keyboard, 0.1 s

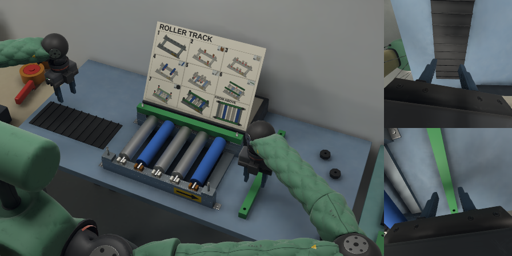R 191 1250 1049, 0 100 0, 91 0 -42, 46. L -466 1162 1385, 0 100 0, 60 0 80, 51. Base. Camera 1322, -1 69 72, 100 1 0

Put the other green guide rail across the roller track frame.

R> d8 f6 w18 B 0 0 -0.1
